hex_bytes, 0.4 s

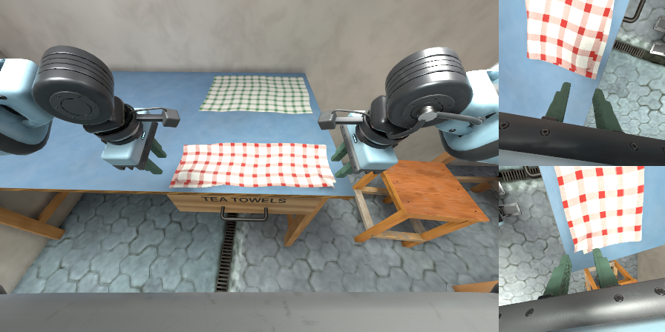R 212 308 246, -1 98 20, 1 -20 98, 33. L -220 308 257, -1 98 21, 0 21 -98, 35. Base. Head 0 52. Camera 1210, 0 78 62, 100 0 0

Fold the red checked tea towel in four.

800800800800800800B24800800800800800800AFAA9AABD7C1800800
